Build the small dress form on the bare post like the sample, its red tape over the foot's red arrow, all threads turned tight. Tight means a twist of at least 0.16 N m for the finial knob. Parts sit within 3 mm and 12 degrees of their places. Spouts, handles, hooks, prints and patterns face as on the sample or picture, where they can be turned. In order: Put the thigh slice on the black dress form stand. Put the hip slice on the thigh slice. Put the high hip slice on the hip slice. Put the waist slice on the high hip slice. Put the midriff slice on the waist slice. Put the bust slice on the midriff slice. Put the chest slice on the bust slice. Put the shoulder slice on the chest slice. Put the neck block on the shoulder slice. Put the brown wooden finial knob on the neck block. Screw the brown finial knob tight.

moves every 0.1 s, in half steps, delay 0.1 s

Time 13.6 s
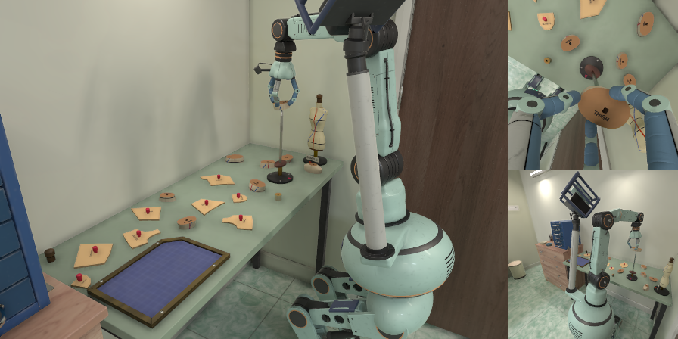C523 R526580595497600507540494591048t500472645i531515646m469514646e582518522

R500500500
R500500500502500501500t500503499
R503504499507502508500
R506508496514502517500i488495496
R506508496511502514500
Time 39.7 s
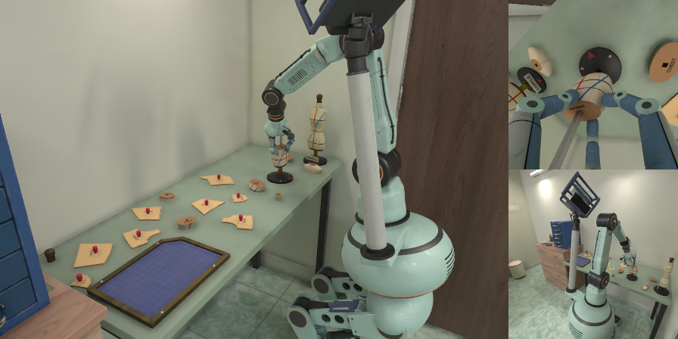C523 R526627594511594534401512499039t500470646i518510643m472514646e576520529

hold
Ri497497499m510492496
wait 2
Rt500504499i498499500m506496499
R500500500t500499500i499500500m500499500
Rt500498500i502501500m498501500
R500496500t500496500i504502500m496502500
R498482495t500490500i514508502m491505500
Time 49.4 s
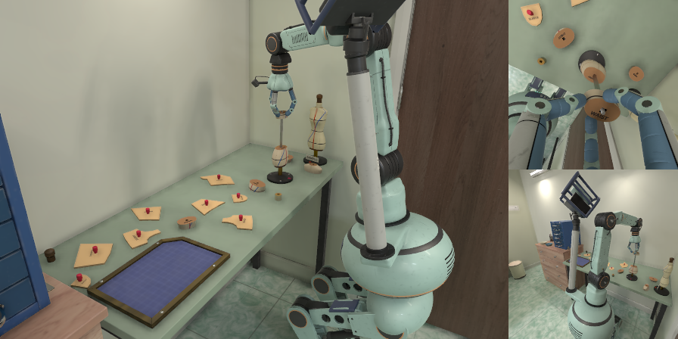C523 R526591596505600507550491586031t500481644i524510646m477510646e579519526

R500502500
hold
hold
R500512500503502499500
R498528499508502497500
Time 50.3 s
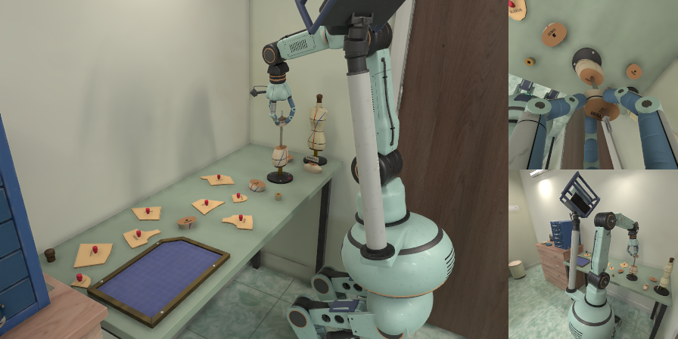C523 R526599596511598517550480584030t500481644i523510646m477509646e580519526

R497560497520500489500
R499568497514500493500
R500572500
R500568500
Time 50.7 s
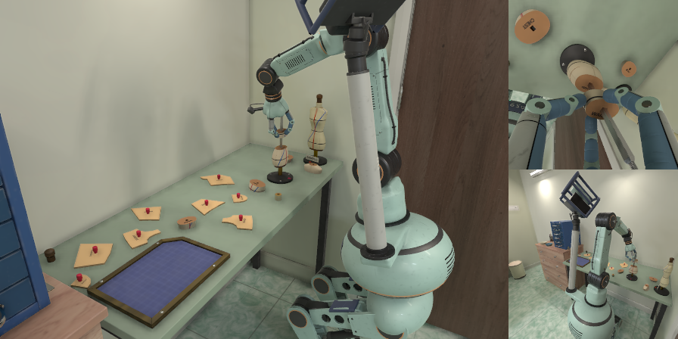C523 R526611595519593532547463580030t500481644i523510646m477510646e578520527

R500546500
R500526500
R502510501
hold
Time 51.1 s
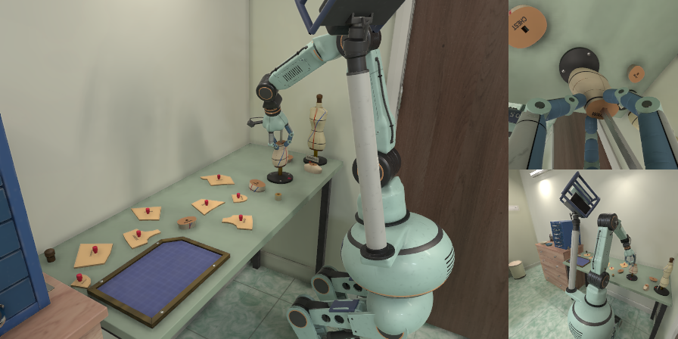C523 R526622595519593532547462580031t500481644i523511646m477510646e575521530

Rm512497496
hold
Ri491497497m509497497
R500502500t500501500i497499499m503499499
Rt500499500i501501500m499501500
R500500500t500496500i502502500m497502500
R500496500t500494500i504502500m496502500
R496482494t500479502i514510500m485510500
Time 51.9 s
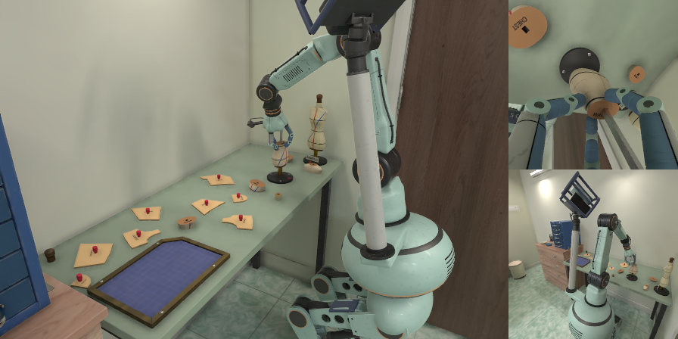C523 R526622595519593532547462580034t500480644i525512646m475511646e575521530

R491464485500498500500t500479502m487510500
R476448465500494500500m490508500
R458444443497486501500t500493501
R435464425493474501500t500497501i501502500
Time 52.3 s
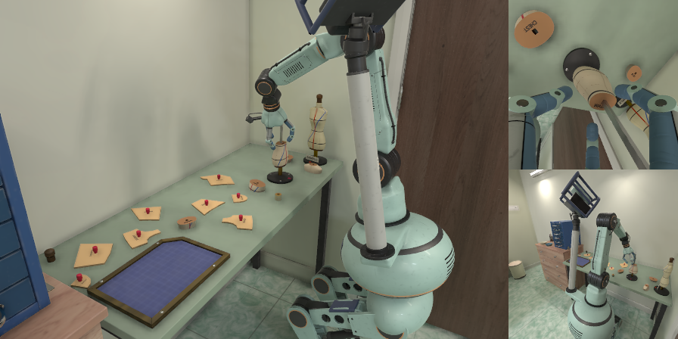C523 R524615592519593533546462581069t500459646i538521646m462521646e578520528

R421494412490464502500
R415514407488456501500
R414522404487452501500
R414528404485448500500
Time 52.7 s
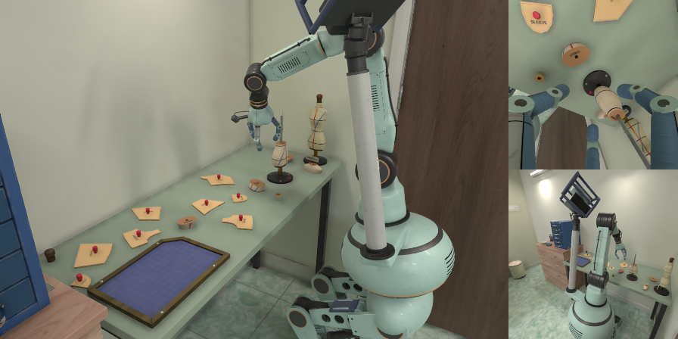C523 R508611574510594531524467591073t500456647i539522646m461522646e578520528

R415530407483444499500
R413532406483442499500
R414532408484442497500
R412532408485440495500
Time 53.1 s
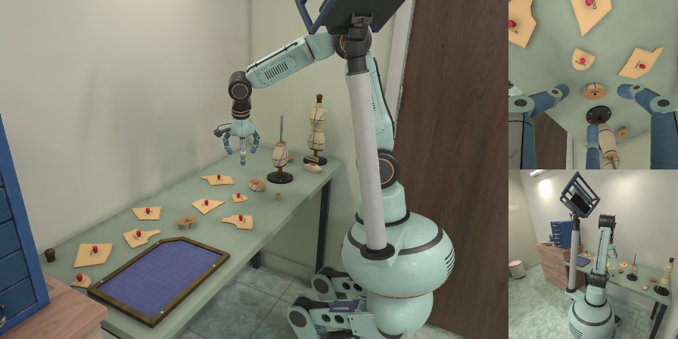C523 R487618551499598522480479596073t500456647i539522646m461522646e564523529

R411532407485440495500
R411534407485440493500
R411534407486442492500
R412536408489448491500
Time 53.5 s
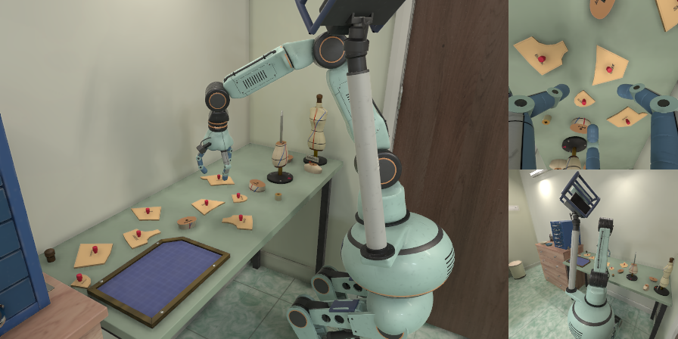C523 R470624533498599512444489582073t500456647i539522646m461522646e551529527

R414540408491450491500
R420546415493456492500
R430550427494464493500
R451556449495472496500
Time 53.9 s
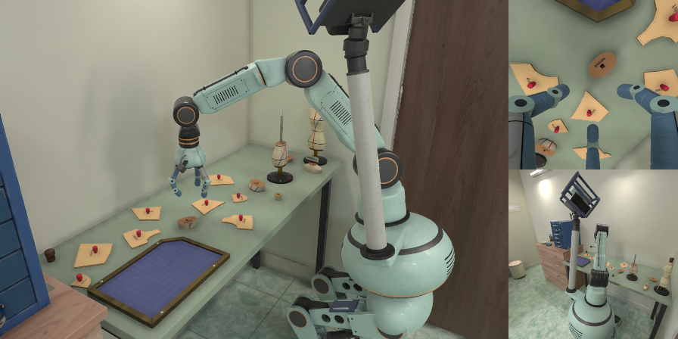C523 R452632513503600506418499557073t500456647i539522646m461522646e532542521

R472558470496480498500
R488546488498490499500
R497532497
R500516500
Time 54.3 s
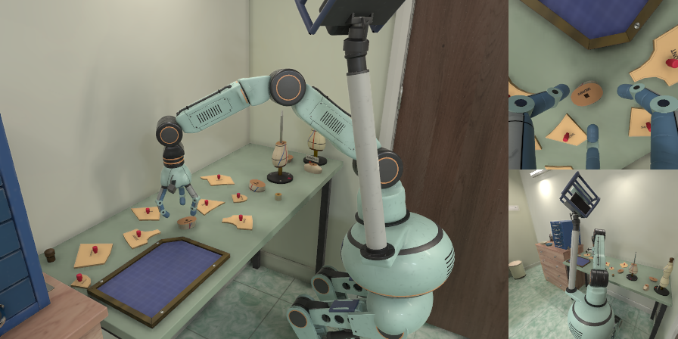C523 R444643506505600504410503544073t500456647i539522646m461522646e522552517

hold
hold
R499514502t500506500i495497500m505498500
R499530502500502500500t500512500i490494500m510495500
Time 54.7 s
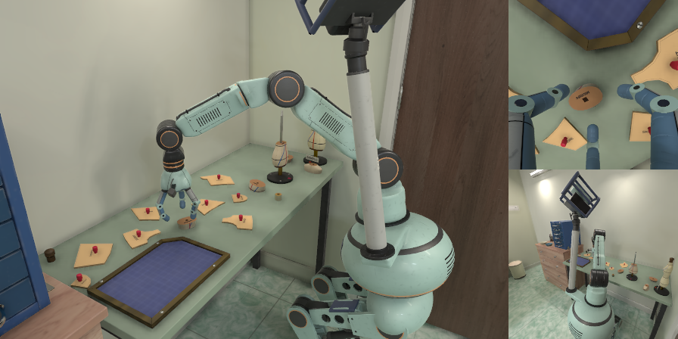C523 R444645505505600504410503544073t500456647i539522646m461522646e521552517

R499538502t500512500i490494500m510495500
R500534500t500513500i490494500m510494500
R500526500t500506500i491494500m510495500
R500518500t500506500i496498500m504498500
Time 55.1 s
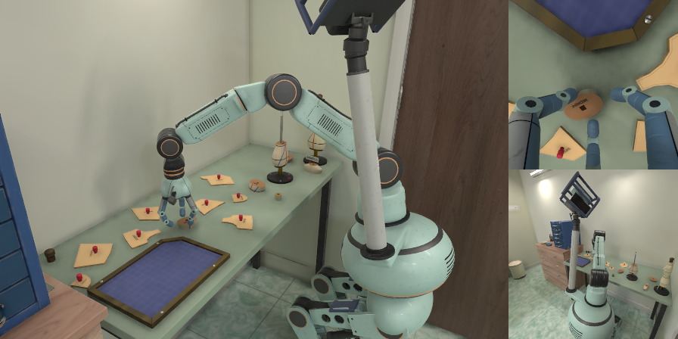C523 R444652506505600504410503545049t500469647i529517646m471517646e519555517

Rt500500499i496498500m499500500
Rt500505498i498499499m502497499
Rt500507497i494496497m508493497
Rt500510497i491495496m513491495
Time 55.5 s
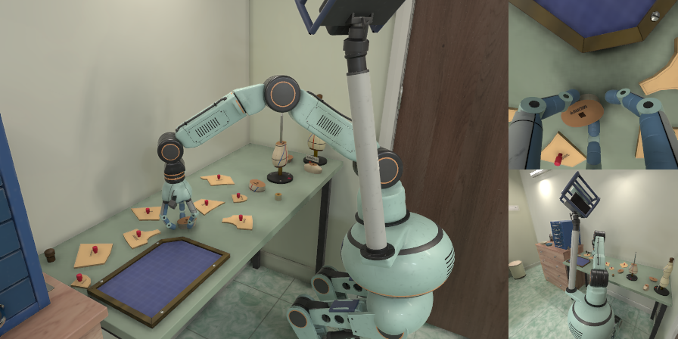C523 R444655506505600504410503544042t500472646i523513646m473517647e519556517

hold
Ri495497498m510491496
Rt500509497m509489496
Rm508489496
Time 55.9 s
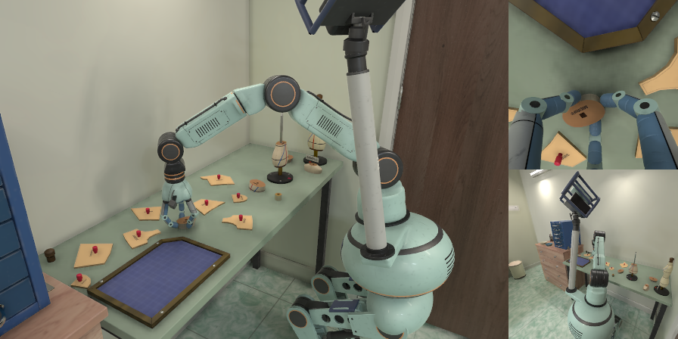C523 R444655506505600504410503544035t500473646i517510643m476518646e519556517

hold
hold
R500480500
R501458503
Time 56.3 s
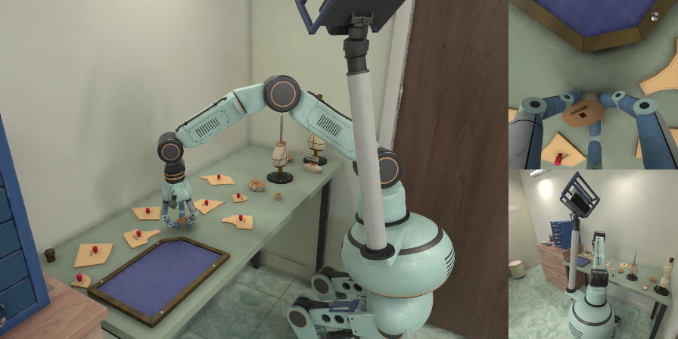C523 R444654506505600504410503544035t500473646i516509643m476517646e519555517

R511430514
R525410527500498500500i497500499m508488496
R546406549500494500500
R565414569501492498500
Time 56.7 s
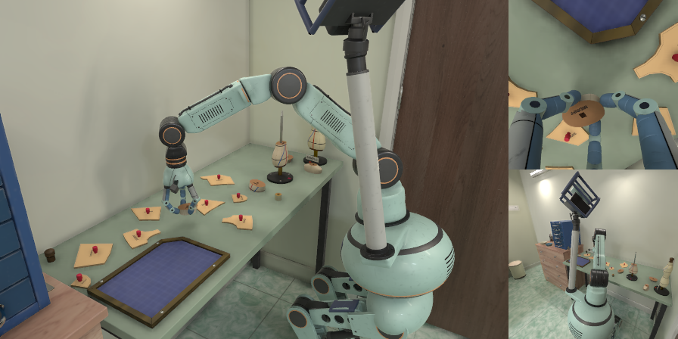C523 R447641509504600504410502544035t500473646i516510643m475517646e525549518

R573422581501490498500
R576428585501490498500
R577432583502490496500
R578434586503488497500
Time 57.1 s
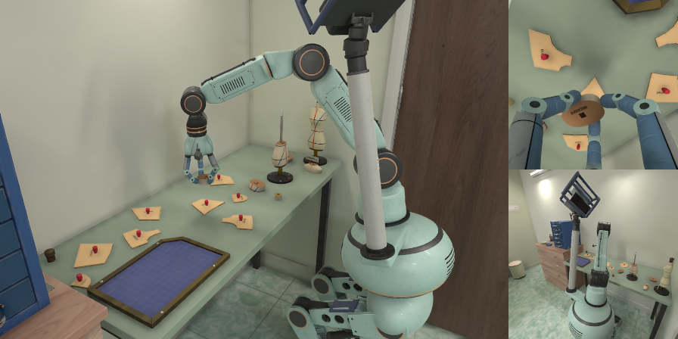C523 R464621527504600504407502537035t500473646i516510643m475517646e546532527

R579436588503488497500m508488496
R579436587503488497500
R579434588503486499500
R580436589501486498500
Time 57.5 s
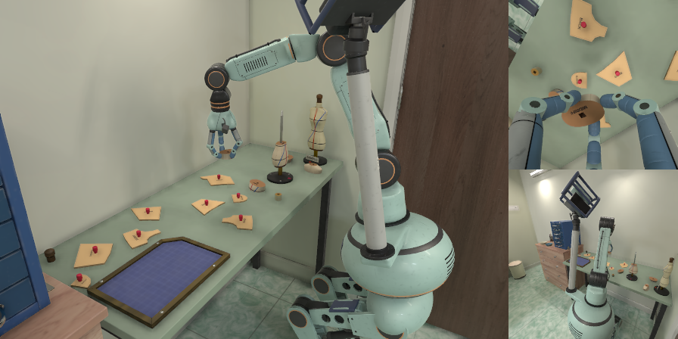C523 R479609543505600506404503529035t500473646i516510643m475516646e560525530

R579436587502488496500i499499500m508488496
R579436588503488497500
R579436588503488497500
R580438589503488497500
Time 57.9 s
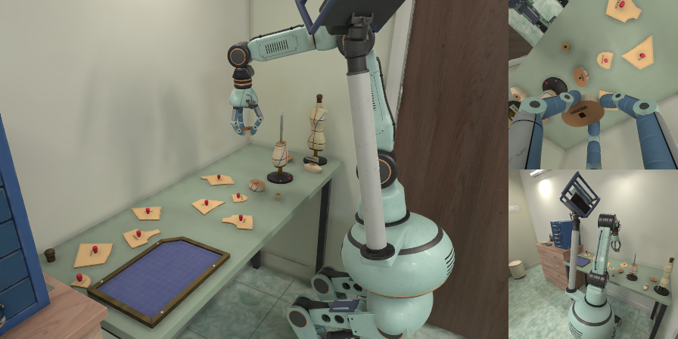C523 R496595562504600507402503520035t500473646i516510644m474516646e574521529

R580438589503488497500
R580440591503488497500
R579446588503490499500
R571460581503492499500
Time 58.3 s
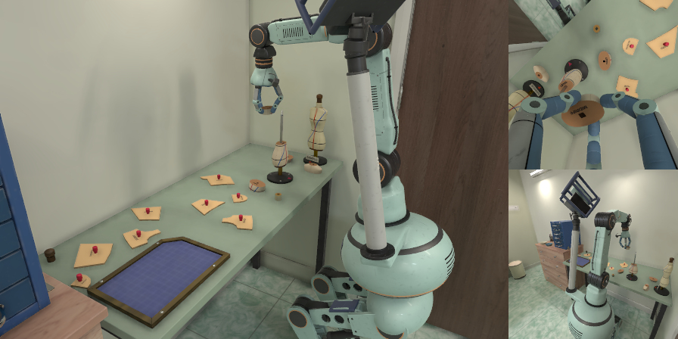C523 R515580583504600508401503510035t500473646i516510644m474516646e582519525

R555490562
R537522543503496497500
R518532523
R507528510
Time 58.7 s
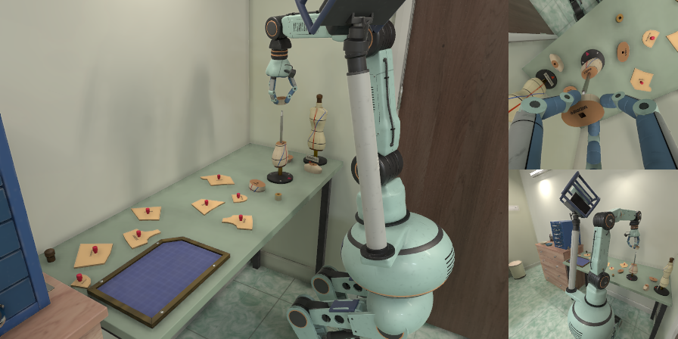C523 R526579594504600509400503506035t500473646i516510644m474516646e581519524

R501516503
R500506500
hold
hold
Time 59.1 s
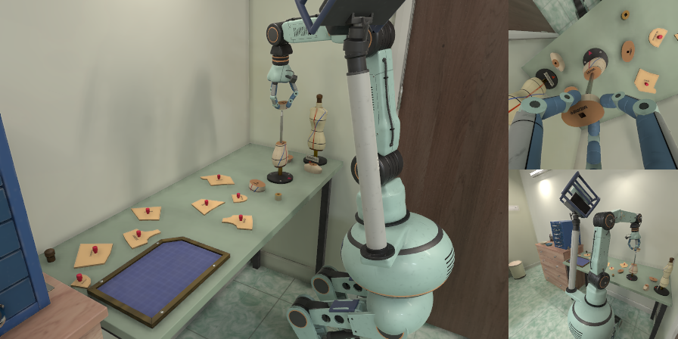C523 R526583595505599510400504506035t500473646i516510644m474516646e581519524

Rt500508498i500499499
R500504500500496500500
R498508499500492500500
R499510497500494500500
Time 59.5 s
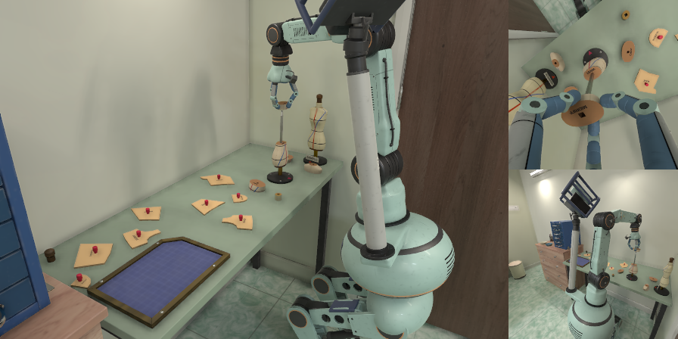C523 R526583595504599510400504505035t500472647i516510643m474516646e581519524

R501512498
R500512500500498500500
R499510502
R500510500
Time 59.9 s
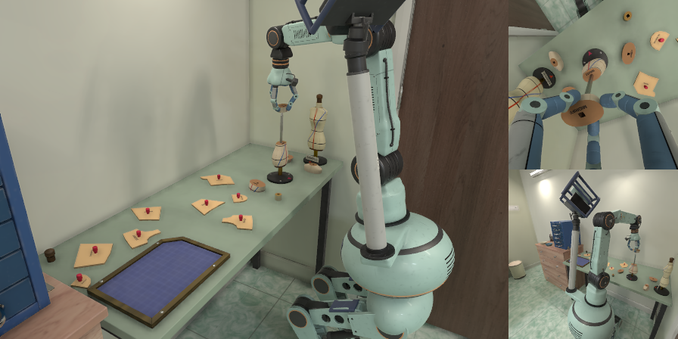C523 R526585595504599510400504502035t500472647i516509643m474515646e581519524

R500512500
R500512500
R500510500
R500510500
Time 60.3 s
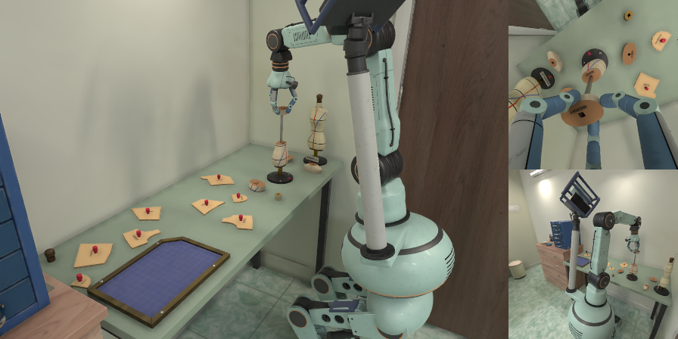C523 R526588595504599510400504501035t500472647i516509643m474515646e581519524

R500512500
R500512500
R500510500
R500508500
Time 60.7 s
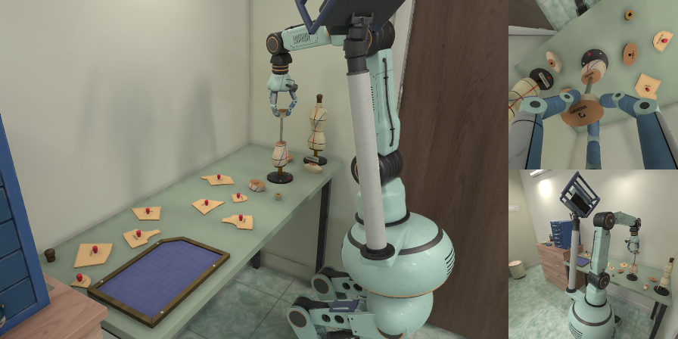C523 R526591595504599510400504501035t500472647i516509643m474515646e581519524

hold
R500502500
hold
hold
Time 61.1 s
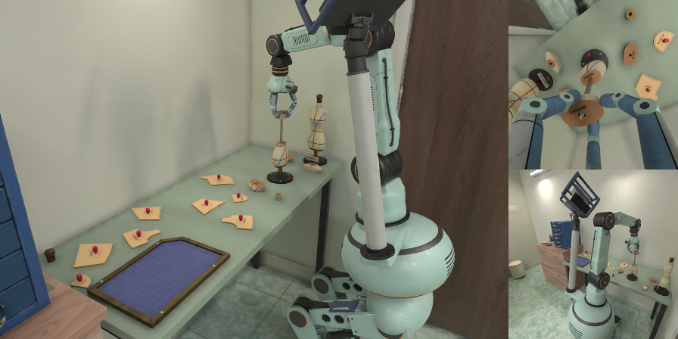C523 R526592595504599510400504501035t500472647i516509643m474515646e581519524

R500512500499500497500
R500524500501500494500
R498534499509500491500i501500500
R497540497516500490500
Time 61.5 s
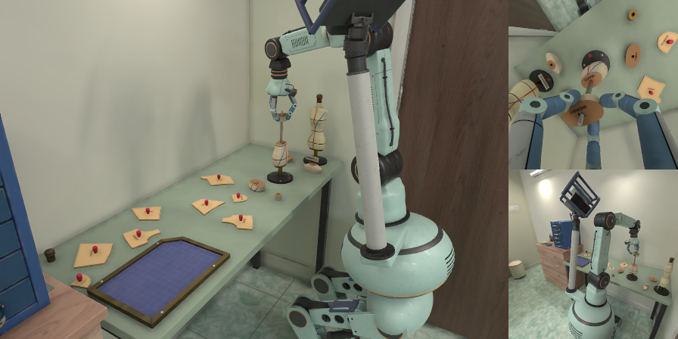C523 R526596595508599512400508502035t500472647i516509643m474516646e580519525

R500544496520500489500t500509497i498499500m510490496
R499546497520500489500
R497548497518500490500
R497552497515500491500i501501500m509488495
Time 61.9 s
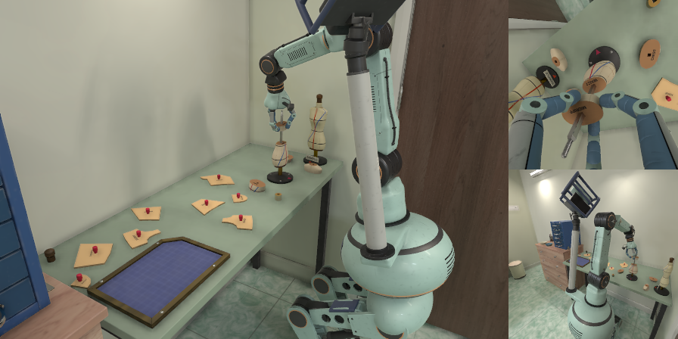C523 R526605595515596525401515503035t500472647i516509643m474516646e580519526

R499558497510500493500
R501556498i498499499m510490495
R501540498
R500522500
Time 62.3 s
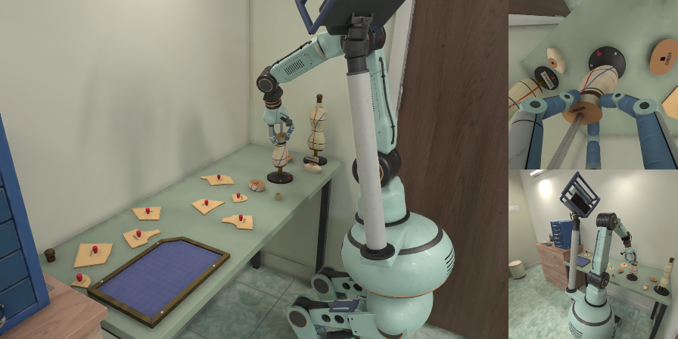C523 R526616595519593530402519504035t500472647i515509643m474515646e577520528

Ri501501501m509489496
R500502500
Rt500507498i504503502m505492498
Ri502501501
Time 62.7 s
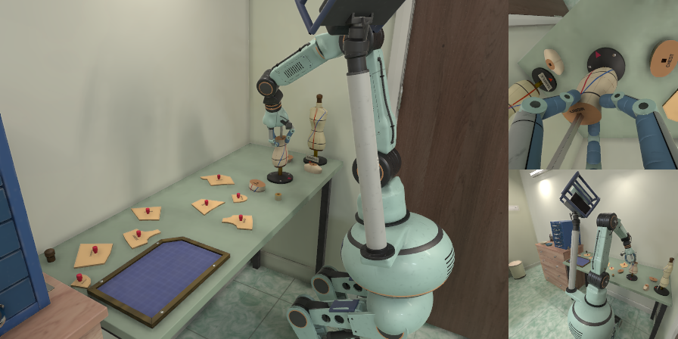C523 R526618595519593530402518504034t500472647i516509643m475516646e576520529

Rt500505498i501500500m504494498
Rt500502499i499499499m502498499
R500498500t500499500i499500499m499500500
Rt500497500i502501500m498501500
R499494497t500495500i504503500m496502500
R496484494t500483500i518511503m485508500
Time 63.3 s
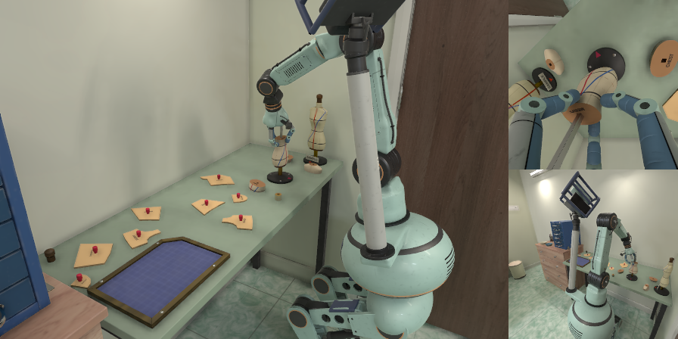C523 R526618595519593530402518504039t500470647i517510644m473517646e576520529

R493468490t500479500i524514503m480510500
R492440494499500502500t500484500i521512502m487506500
R494420504497502503500
R505424542494504504500i506503500
